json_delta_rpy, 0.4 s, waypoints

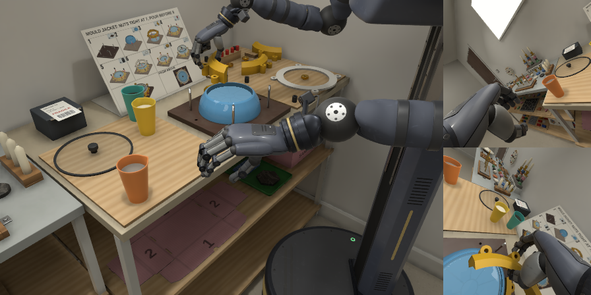R 508 -221 971, 5 2 -100, 94 35 5, 30, tips 15 23 123, 25 69 125, 7 68 125, -10 43 56, -22 41 51. L 374 354 992, 50 7 -87, -86 -11 -50, 44, tips 15 -18 124, 21 -76 125, 4 -77 125, -12 -77 121, -27 -78 109. Base. Camera 291 866 1396, 13 -82 -56, -99 -15 -1

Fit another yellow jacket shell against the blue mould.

{"right": {"position": {"x": 42.0, "y": 40.9, "z": -12.3}, "rotation": {"roll": 0.8, "pitch": -0.7, "yaw": -8.0}, "grip": 0.16, "thumb": {"thumb_x": 3.0, "thumb_y": 30.5, "thumb_z": -9.9}, "index": {"index_x": -2.9, "index_y": -17.7, "index_z": -6.0}, "middle": {"middle_x": -1.3, "middle_y": -18.0, "middle_z": -7.2}, "ring": {"ring_x": -0.1, "ring_y": 0.3, "ring_z": -0.2}, "little": {"little_x": 0.6, "little_y": -0.4, "little_z": 0.7}}, "left": {"position": {"x": -0.2, "y": 0.2, "z": -0.1}, "grip": 0.46, "thumb": {"thumb_x": 0.1, "thumb_y": 0.2, "thumb_z": 0.0}, "index": {"index_x": 0.0, "index_y": -0.1, "index_z": 0.0}, "middle": {"middle_x": 0.0, "middle_y": -0.1, "middle_z": 0.0}, "ring": {"ring_x": 0.0, "ring_y": -0.1, "ring_z": 0.0}, "little": {"little_x": 0.0, "little_y": -0.1, "little_z": -0.1}}}
